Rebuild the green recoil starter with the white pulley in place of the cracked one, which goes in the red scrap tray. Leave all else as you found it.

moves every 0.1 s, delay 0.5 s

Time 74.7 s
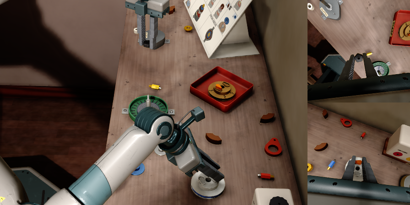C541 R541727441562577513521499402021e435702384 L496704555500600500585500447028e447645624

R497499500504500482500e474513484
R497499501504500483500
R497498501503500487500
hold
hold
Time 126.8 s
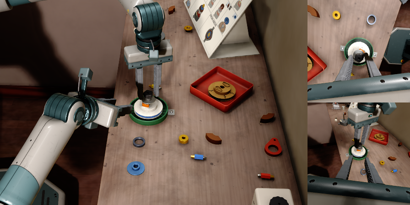C541 R478702480541557571587500451040e408690364 L496720511499600500413500451039e460659587

L499499501500425500500
L499499501500425500500e498489498
L499499501500425500500
L499498501500425500500
L498499501500424500500
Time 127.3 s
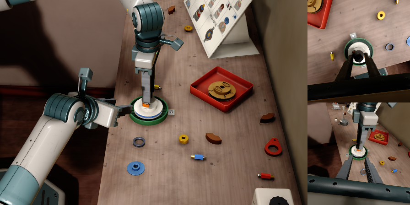C541 R478702480541557571587500451040e408690364 L496720511500600500489500401039e459657588

L499499501500424500500
L499499501500437500500
L499499501500460500500
L499499501500481500500
hold
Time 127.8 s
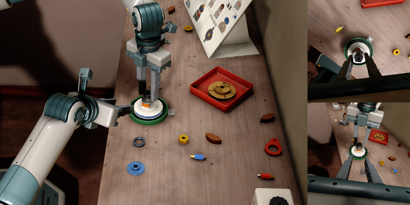C541 R478702480541557571587500451040e408690364 L496720511500600500586500449039e458652588

L499498501500499500461
L499498501500500500500
hold
hold
hold
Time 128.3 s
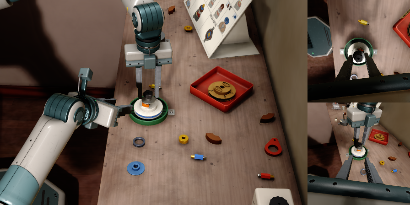C541 R478702480541557571587500451040e408690364 L496720511500600500599500513039e458650587

hold
L499499501500523500500
L499499501500546500500
L499499501500566500500
L499499501500573500500
L499499501500575500500
L499499501499575500500
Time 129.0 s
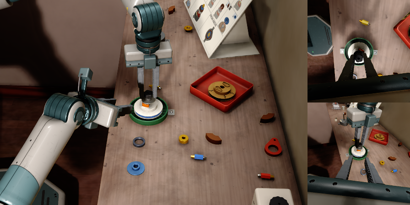C541 R478702480541557571587500451040e408690364 L496720511500600500599500513028e458650587

L499499501499575500500
L499499501499575500500
L499499501499575500500
L499499501499575500500
L499499501499575500500
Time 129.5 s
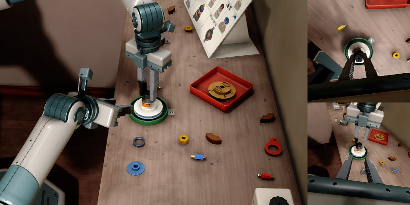C541 R478702480541557571587500451040e408690364 L496720511500600500572500431028e459653587

L499499501499575500500
L499499501499575500500
L499499501500575500500
L499499501500576500500
L499499501500576500500
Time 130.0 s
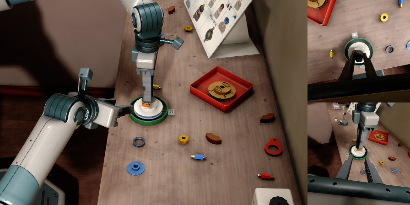C541 R478702480541557571587500451040e408690364 L496720511500600500466500406028e459658588

L499499501500576500500
L499499501500575500500
L499499501500575500500
L499499501500575500500
L499499501500575500500
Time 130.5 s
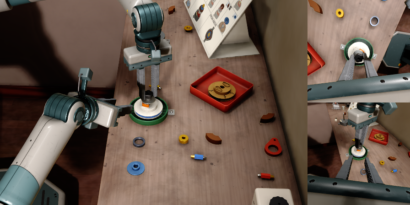C541 R478702480541557571587500451040e408690364 L496720511500600500402500482028e460660588

L499499501500575500500
L499499501500575500500
L499499501500575500500
L499499501500576500500
L499499501500576500500
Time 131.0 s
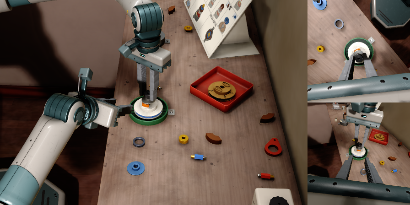C541 R478702480541557571587500451040e408690364 L496720511500600500435500576028e460663588

L499499501500576500500
L499499501500571500500
L499499501500552500500
hold
hold
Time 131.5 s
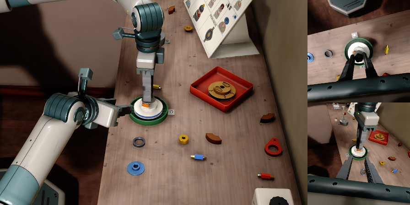C541 R478702480541557571587500451040e408690364 L496720511500600500523500597028e460664588

hold
L499499501500501500500
hold
hold
hold
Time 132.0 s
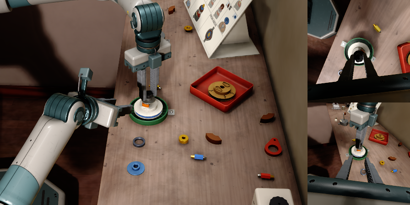C541 R478702480541557571587500451040e408690364 L496720511500600500584500554028e460665587

L499499501500500500511
hold
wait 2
L499499501500488500500
L499499501500465500500
L499499501500444500500
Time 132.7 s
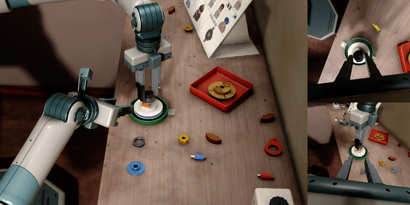C541 R478702480541557571587500451040e408690364 L496720511500600500585500553039e460665587

L499499501500431500500
L499499501500427500500
L499499501500425500500
L499499501500425500500
L499499501500425500500
L498499501500425500500
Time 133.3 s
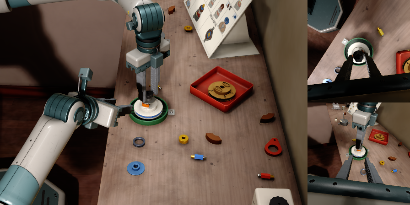C541 R478702480541557571587500451040e408690364 L496720511500600500566500575039e460665587

L498499501500425500500
L499499501500425500500
L499499501500425500500
L499499500500425500500
L499498500500425500500
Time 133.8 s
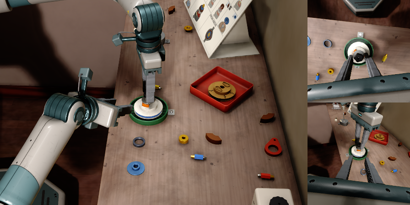C541 R478702480541557571587500451040e408690364 L496720511500600500460500592039e460663587

L499498500500424500500
L499498501500424500500
L499499501500425500500
L499500501500425500500e499492499
L498500501500425500500
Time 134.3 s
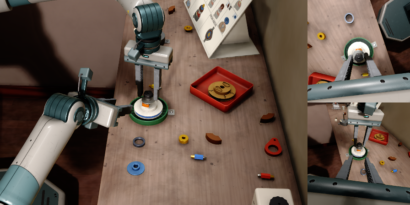C541 R478702480541557571587500451040e408690364 L496721511500600500401500512039e460661587

L498499501500425500500
L498498501500425500500
L499498501500425500500
L499499501500425500500
L499499501501425500500
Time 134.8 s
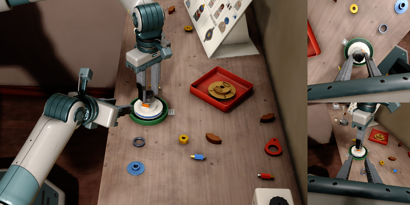C541 R478702480541557571587500451040e408690364 L496720511499600500440499420039e460659588

L499499501501425500500
L499499500500424500500
L499499501500424500500
L499499501500425500500
L499499501500437500500
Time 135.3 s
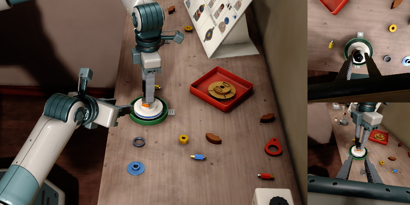C541 R478702480541557571587500451040e408690364 L496720511500600500539500408039e459655588

L499499501500460500500
L499499501500481500500
hold
L499499501500498500461
hold
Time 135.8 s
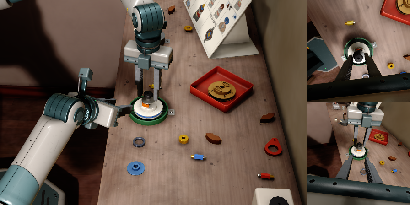C541 R478702480541557571587500451040e408690364 L496720511500600500598500478039e458652588

hold
hold
hold
hold
L499499501500524500500
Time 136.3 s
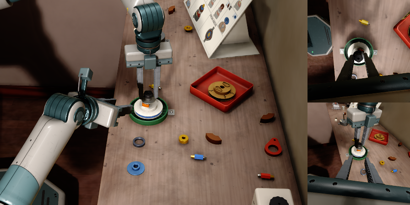C541 R478702480541557571587500451040e408690364 L496720511500600500599500513028e458651587

L499499501500547500500
L499499501500566499500
L499499501500572499500
L499499501499574500500
L499499501499575500500
L499499501499576500500
L499499501499576500500
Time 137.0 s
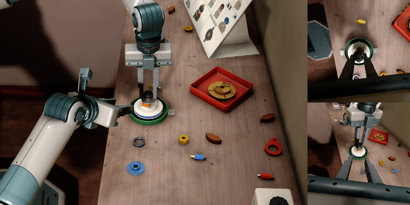C541 R478702480541557571587500451040e408690364 L496720511499600500599501485028e459653587

L499499501499576500500
L499499501499575500500
L499499501499575500500
L499499501499575500500
L499499501499575500500
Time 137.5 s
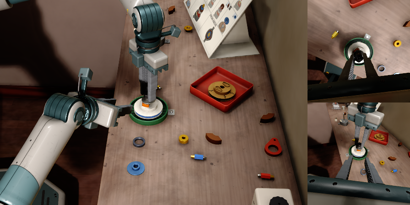C541 R478702480541557571587500451040e408690364 L496720511500600500538501407028e459656587

L499499501499575500500
L499499501499575500500
L499499501500575501500
L499499501500576501500
L499499501500576501500
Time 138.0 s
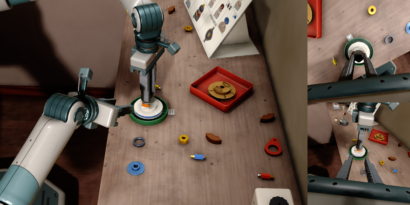C541 R478702480541557571587500451040e408690364 L496721511500600500439500421028e460659588

L499499501500576501500
L499499501500575501500
L499499501500575500500
L499499501500575500500
L499499501500575500500
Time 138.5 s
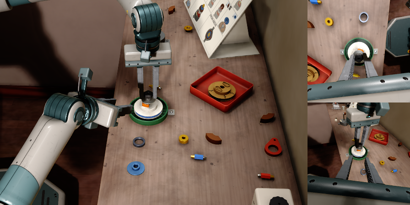C541 R478702480541557571587500451040e408690364 L496721511500600500400500503028e460661588

L499499501500575500500
L499499501500575500500
L499499501500576500500
L499499501500576500500
L499499501500572500500
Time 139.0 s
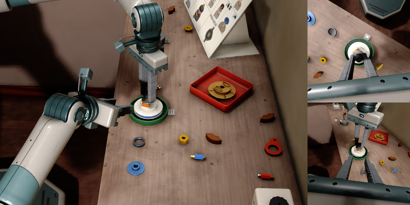C541 R478702480541557571587500451040e408690364 L496721511500600500462500593028e460664588

L499499501500552500500
L499499501500529500500
hold
hold
hold
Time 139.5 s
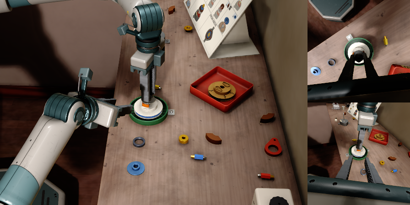C541 R478702480541557571587500451040e408690364 L496721511500600500553500585028e460665588

hold
L499499501500501500511
hold
hold
hold
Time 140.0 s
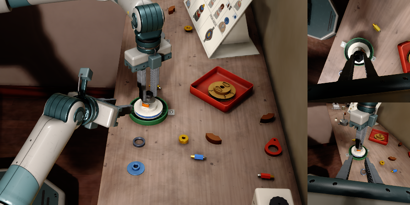C541 R478702480541557571587500451040e408690364 L496721511500600500585500553028e460665587

L499499501500487500500
L499499501500465500500
L499499501500444500500
L499499501500432500500
L499499501500427500500
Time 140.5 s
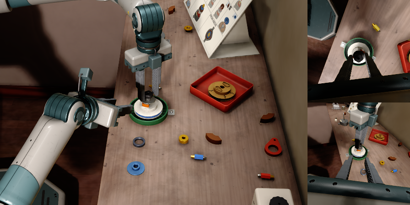C541 R479702480541557571587500451040e408690364 L496721511500600500585500552039e460665587

L498499501500426500500
L498499501500425500500
L498499501500425500500
L499498501500425500500
L499498501500426500500
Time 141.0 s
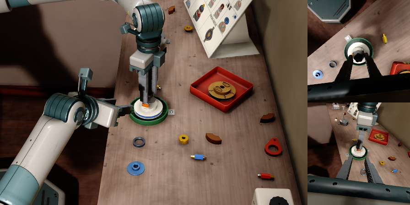C541 R478702480541557571587500451040e408690364 L496721511500600500532500595039e460664587

L499499501500426500500
L499499501500426500500
L499499501500425500500
L499499501500425500500
L499499501500438500500
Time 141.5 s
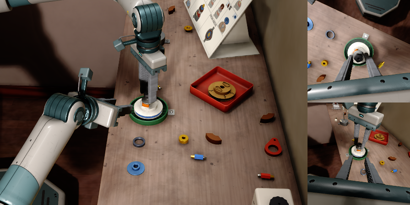C541 R478702480541557571587500451040e408690364 L496721511500600500435500576039e460663588

L499499501500460500500
hold
hold
L498499501500498500461
hold
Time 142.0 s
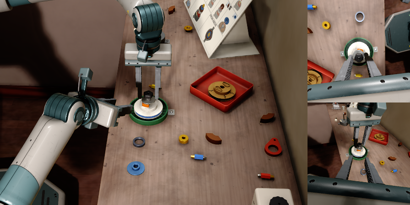C541 R478702480541557571587500451040e408690364 L496721511500600500401500485039e460661588

hold
hold
hold
hold
L499499501500523499500
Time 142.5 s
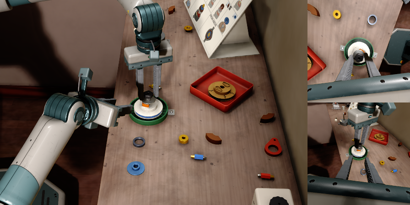C541 R478702480541557571587500451040e408690364 L496721511499600500405499468028e460661588

L499499501500545499500
L499499501500564499500
L499499501499570500500
L499499501499573500500
L499499501499574500500
L499499501500575500500
L499499501500575500500
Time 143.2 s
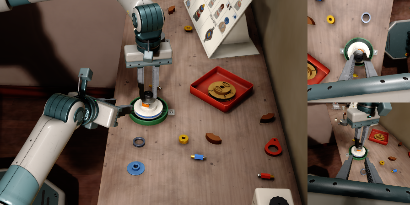C541 R478702480541557571587500451040e408690364 L496721511500600500400500504028e460662588

L499499501500576500500
L498499501500573500500
L498499501500555500500
hold
hold
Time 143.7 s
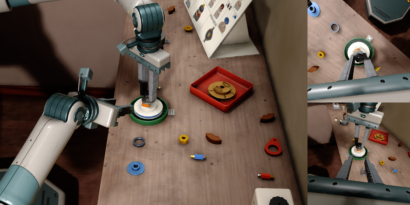C541 R478702480541557571587500451040e408690364 L496721511500600500439500579028e460663588

hold
L498499501500505500500
hold
hold
L498499501500504500522
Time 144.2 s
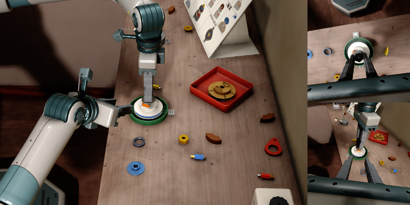C541 R478702480541557571587500451040e408690364 L497721511500600500507500600028e460664587

hold
hold
hold
L499499501
hold
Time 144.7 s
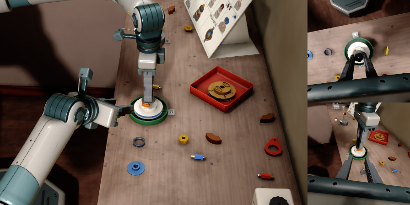C541 R478702480541557571587500451040e408690364 L496721511500600500509500600043e460664587

hold
L499491501
L499482502
L499469505
L498461512
L498459527e494475519
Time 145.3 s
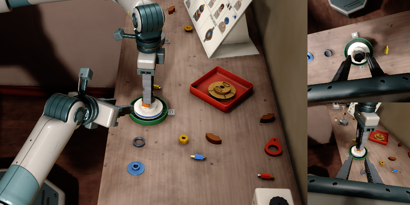C541 R478702480541557571587500451040e408690364 L496721511500600500512500599050e460664587

L498461541e489467534
L498467549e488470539
L498472549e488477538
L497479539
L498485529
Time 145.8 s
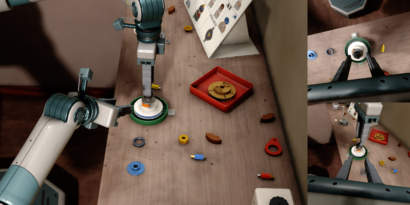C541 R478702479541557571587500451040e408690364 L496710514500600500511500599050e459658589

L498491517
hold
hold
hold
hold
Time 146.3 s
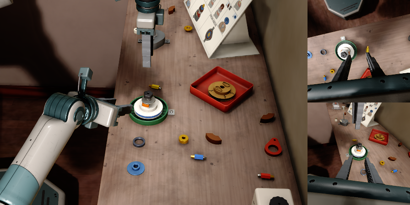C541 R478702480541557571587500451040e408690364 L496699531500600500512500599050e455649604

L499499501
hold
hold
hold
hold
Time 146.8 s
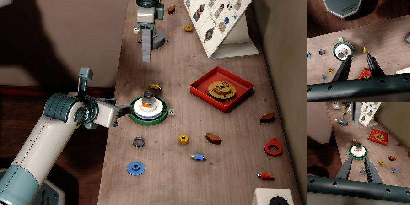C541 R478702480541557571587500451040e408690364 L496698533500600500512500599050e455648605

hold
hold
hold
hold
hold
